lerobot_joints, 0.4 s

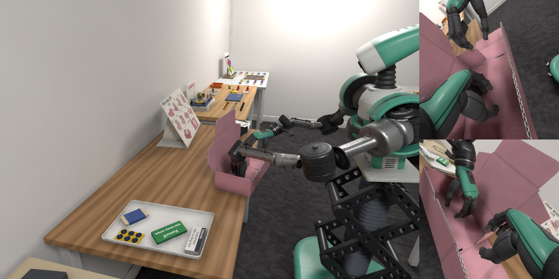R joints 22 39 -34 121 21 -53 25, 505 -85 862, 31 16 -94, 84 42 35, 44, tips 14 18 124, 21 75 126, 4 80 126, -12 75 122, -27 78 109. L joints 77 31 -86 70 110 -56 -59, 541 61 797, -5 -1 -100, -8 100 -1, 37, tips 17 -23 124, 22 -75 125, 4 -75 125, -12 -75 122, -28 -78 109. Torso joints 241. Base. Camera 447 1092 1437, 21 -89 -40, -97 -24 1
{"right_j1.pos": 22.0, "right_j2.pos": 39.0, "right_j3.pos": -33.8, "right_j4.pos": 121.3, "right_j5.pos": 21.4, "right_j6.pos": -52.7, "right_j7.pos": 24.6, "right_grip.pos": 46, "right_thumb_x.pos": 14.4, "right_thumb_y.pos": 18.4, "right_thumb_z.pos": 124.3, "right_index_x.pos": 20.7, "right_index_y.pos": 74.6, "right_index_z.pos": 125.7, "right_middle_x.pos": 4.5, "right_middle_y.pos": 79.6, "right_middle_z.pos": 125.9, "right_ring_x.pos": -12.3, "right_ring_y.pos": 75.4, "right_ring_z.pos": 121.8, "right_little_x.pos": -27.4, "right_little_y.pos": 77.6, "right_little_z.pos": 109.1, "left_j1.pos": 76.7, "left_j2.pos": 31.4, "left_j3.pos": -86.2, "left_j4.pos": 69.9, "left_j5.pos": 109.7, "left_j6.pos": -56.2, "left_j7.pos": -59.1, "left_grip.pos": 38, "left_thumb_x.pos": 16.8, "left_thumb_y.pos": -23.4, "left_thumb_z.pos": 123.8, "left_index_x.pos": 21.5, "left_index_y.pos": -75.4, "left_index_z.pos": 125.5, "left_middle_x.pos": 4.0, "left_middle_y.pos": -75.0, "left_middle_z.pos": 124.6, "left_ring_x.pos": -12.4, "left_ring_y.pos": -75.3, "left_ring_z.pos": 121.5, "left_little_x.pos": -27.7, "left_little_y.pos": -78.0, "left_little_z.pos": 109.1, "t1.pos": 240.9, "forward.pos": 0.0, "left.pos": 0.0, "turn_left.pos": 0.0}

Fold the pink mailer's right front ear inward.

{"right_j1.pos": -3.3, "right_j2.pos": 31.4, "right_j3.pos": -31.6, "right_j4.pos": 139.1, "right_j5.pos": -23.6, "right_j6.pos": -58.2, "right_j7.pos": 45.5, "right_grip.pos": 44, "right_thumb_x.pos": 14.5, "right_thumb_y.pos": 18.3, "right_thumb_z.pos": 124.3, "right_index_x.pos": 20.7, "right_index_y.pos": 74.8, "right_index_z.pos": 125.7, "right_middle_x.pos": 4.5, "right_middle_y.pos": 75.5, "right_middle_z.pos": 125.4, "right_ring_x.pos": -12.3, "right_ring_y.pos": 75.5, "right_ring_z.pos": 121.7, "right_little_x.pos": -27.1, "right_little_y.pos": 78.1, "right_little_z.pos": 109.0, "left_j1.pos": 75.7, "left_j2.pos": 29.7, "left_j3.pos": -86.9, "left_j4.pos": 67.2, "left_j5.pos": 109.8, "left_j6.pos": -56.9, "left_j7.pos": -60.0, "left_grip.pos": 52, "left_thumb_x.pos": 16.7, "left_thumb_y.pos": -19.1, "left_thumb_z.pos": 124.8, "left_index_x.pos": 20.5, "left_index_y.pos": -74.8, "left_index_z.pos": 125.5, "left_middle_x.pos": 3.9, "left_middle_y.pos": -95.5, "left_middle_z.pos": 128.7, "left_ring_x.pos": -12.4, "left_ring_y.pos": -74.9, "left_ring_z.pos": 121.4, "left_little_x.pos": -27.7, "left_little_y.pos": -77.9, "left_little_z.pos": 109.1, "t1.pos": 239.9, "forward.pos": 0.0, "left.pos": -0.1, "turn_left.pos": 0.0}
